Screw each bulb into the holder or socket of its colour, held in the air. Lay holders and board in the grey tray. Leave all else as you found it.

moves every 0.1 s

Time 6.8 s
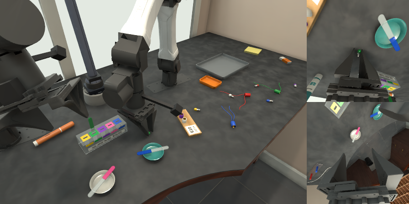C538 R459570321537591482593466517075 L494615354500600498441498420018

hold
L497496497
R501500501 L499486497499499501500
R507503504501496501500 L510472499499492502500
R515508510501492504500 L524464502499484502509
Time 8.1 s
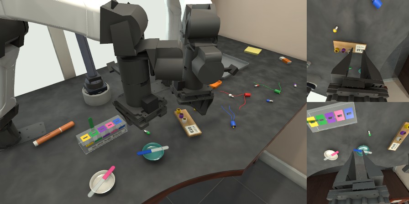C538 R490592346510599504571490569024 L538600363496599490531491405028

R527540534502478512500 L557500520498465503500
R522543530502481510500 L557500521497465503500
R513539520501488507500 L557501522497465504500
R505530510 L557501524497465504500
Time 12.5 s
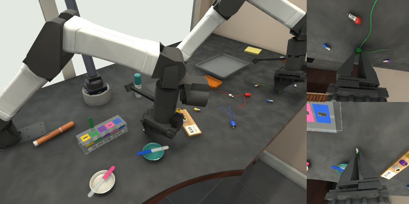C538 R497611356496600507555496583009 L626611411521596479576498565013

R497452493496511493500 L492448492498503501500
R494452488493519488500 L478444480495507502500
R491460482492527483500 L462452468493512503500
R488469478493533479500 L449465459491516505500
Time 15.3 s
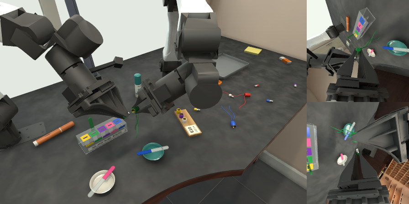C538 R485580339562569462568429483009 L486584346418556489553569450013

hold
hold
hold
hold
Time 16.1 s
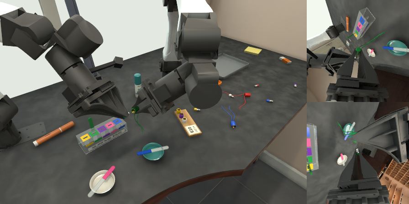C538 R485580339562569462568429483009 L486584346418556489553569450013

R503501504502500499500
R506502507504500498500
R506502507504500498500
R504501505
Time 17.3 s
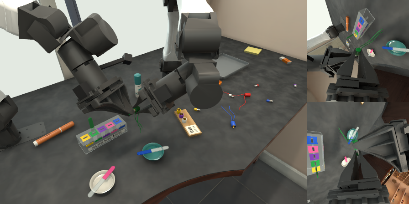C538 R488582343553579468575439473009 L486584347418556489553569450013

R499502500510504520500
R498502499510503519500
R497500497507502512500
R496499495503501506500
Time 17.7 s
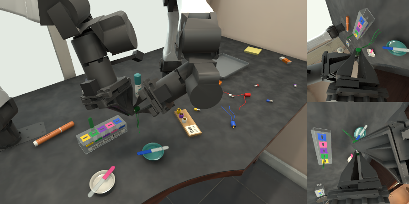C538 R487582342532592476584461463009 L486584347417555489553569450013

R497499495
hold
hold
hold
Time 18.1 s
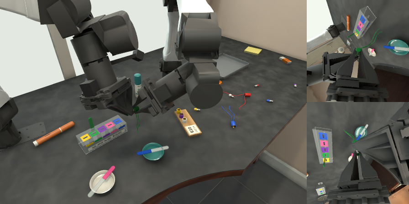C538 R487582342531592477585462463009 L486583346417554489552569449013

hold
hold
hold
R498500498499500501511
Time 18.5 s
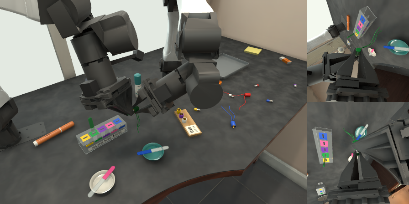C538 R487582342531592477585462463009 L486583346417554489552569449013

hold
hold
hold
R497499494
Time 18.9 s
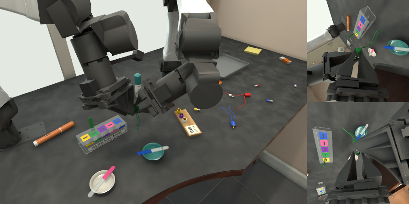C538 R487582342531592477585462463020 L486583346417554489552569450013

R492497487499498501500
R484499485500489504500
R474503487503475508500
R469507492505463510500
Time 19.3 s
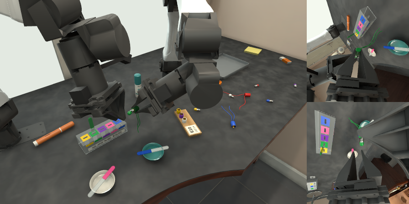C538 R480582337528595484593469480020 L486583346417554489552569450013

R467507496506457510500
R468507498507454507500
R470505500509453504500
R473504501510453500500
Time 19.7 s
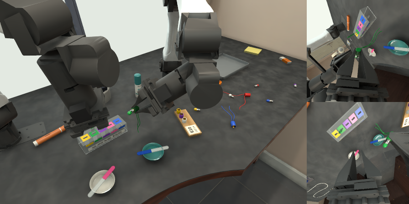C538 R468585336522597509591476535020 L486583346417554489552569450013

R476503501511453496500
R480502500511453492500
R484501499512454488500
R488500498512456484500
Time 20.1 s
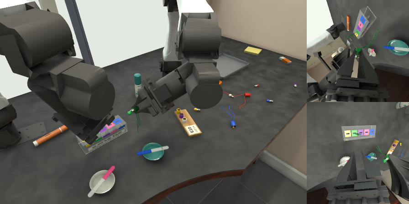C538 R461585336519591536552459575020 L486583346417554489552569450013

R492500498513458480500
R497500498513460475500
R503500499513462471500
R508499500512465467500
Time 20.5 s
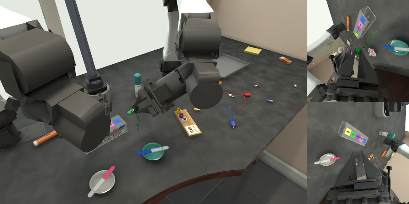C538 R460585335522576561493439579020 L486583346417554489552569450013

R513499501511468465500
R517498501509472462500
R521497501506476458500
R525496502504480456500
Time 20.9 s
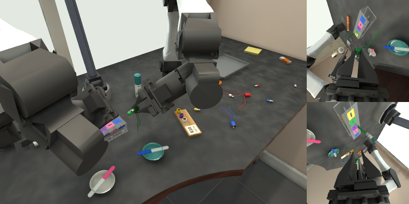C538 R467585336531556577437451561020 L486583346417554489552569450013

R528494503503483455500
R532492503503486455500
R536490504503490455500
R534491506503494463500
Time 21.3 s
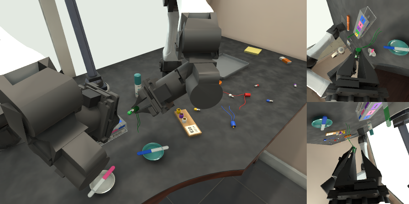C538 R479582337543531585412494546020 L486583346417554489552569450013

R526495508503497477500
R515498509502499489500
R507500506
hold
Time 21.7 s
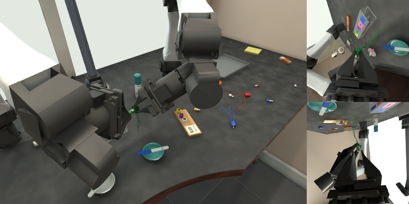C538 R484581340545523586411506545020 L486583346417554489552569450013

hold
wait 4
R502502505498500493503
R503503510496500488500
R503503510496500489500
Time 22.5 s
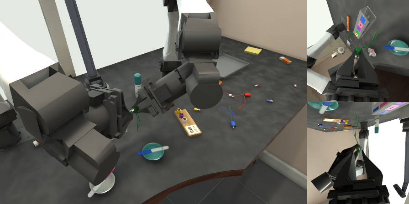C538 R485582341547522586412514545023 L486583346417554489552569450013

R502501507497500493500
hold
R500499502500500499485
hold
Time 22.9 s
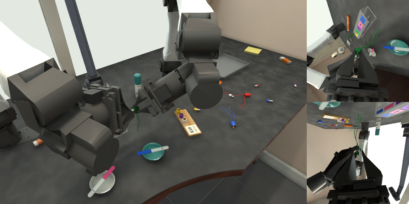C538 R486582343548522585413521544012 L486583346417554489552569450013

hold
hold
R500500501502500503500
R499500501512505520497
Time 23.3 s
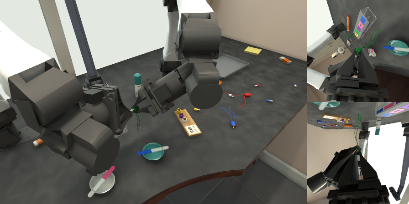C538 R486582343548521585413518545009 L486583346417555489552569450013

R499500501522510539500
R499500501529513551500
R499500501531513554500
R499499502531513554500
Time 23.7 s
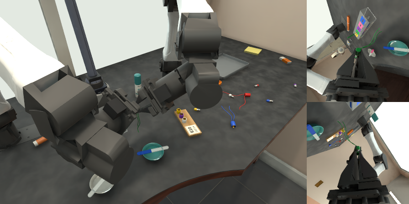C538 R485582343548521585432447551009 L486583347417555490552569450013

R499499501531513554500
R500499501530513554500
R500499501530513554500
R500499500530514554500
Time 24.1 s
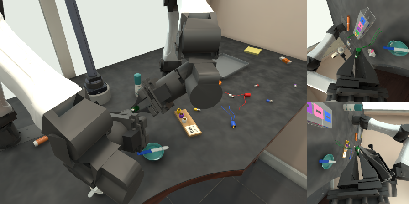C538 R485582344548522585496404527009 L486583347417555490552569450013

R500499500530514553500
R501499500530514554500
R501499500530514554500
R501500500530514554500
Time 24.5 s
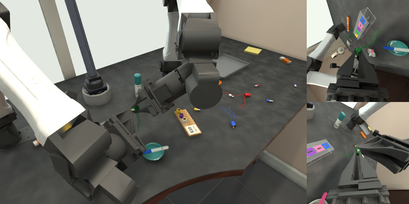C538 R485582344548522585562423485009 L486583347417555490552569450013

R501500500530514553500
R500501499530513553500
R500501499530513553500
R500502500529513554500
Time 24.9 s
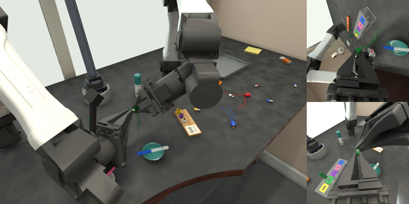C538 R485581343549520585587490452009 L486583346417555489552569450013

R500502501527512551500
R499502501518508535500
R499503500508504517500
hold
